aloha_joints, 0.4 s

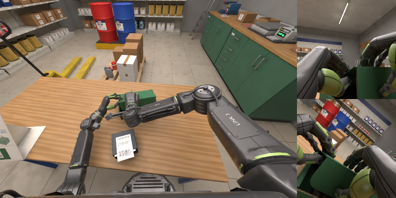R joints 78 3 -108 96 7 -83 105, 520 106 926, 50 7 -86, 86 12 50, 53, tips 15 13 125, 21 80 126, 5 82 125, -12 80 121, -28 79 110. L joints 5 11 6 87 117 -45 -65, 532 164 929, 50 -82 -29, -62 -10 -78, 0, tips 14 -44 121, 20 -57 125, 3 -60 125, -13 -62 122, -27 -55 109. Torso joints 449. Base. Head -1 48. Camera 102 0 1416, 67 -1 -74, -2 -100 0
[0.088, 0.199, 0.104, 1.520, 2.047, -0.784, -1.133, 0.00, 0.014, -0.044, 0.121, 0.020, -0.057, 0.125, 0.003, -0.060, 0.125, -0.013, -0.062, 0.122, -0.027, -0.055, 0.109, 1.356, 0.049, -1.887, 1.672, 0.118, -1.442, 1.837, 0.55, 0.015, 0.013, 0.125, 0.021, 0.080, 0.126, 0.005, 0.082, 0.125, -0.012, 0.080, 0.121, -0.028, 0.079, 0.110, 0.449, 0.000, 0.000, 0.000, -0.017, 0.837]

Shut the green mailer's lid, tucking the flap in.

[0.079, 0.195, 0.099, 1.468, 2.149, -0.830, -1.284, 0.00, 0.025, -0.078, 0.098, 0.019, -0.041, 0.119, 0.004, -0.048, 0.120, -0.012, -0.057, 0.121, -0.027, -0.055, 0.109, 1.349, 0.051, -1.886, 1.669, 0.137, -1.433, 1.830, 0.36, 0.016, 0.022, 0.124, 0.021, 0.076, 0.126, 0.004, 0.078, 0.125, -0.012, 0.079, 0.121, -0.028, 0.076, 0.110, 0.449, 0.000, 0.000, 0.000, -0.016, 0.836]
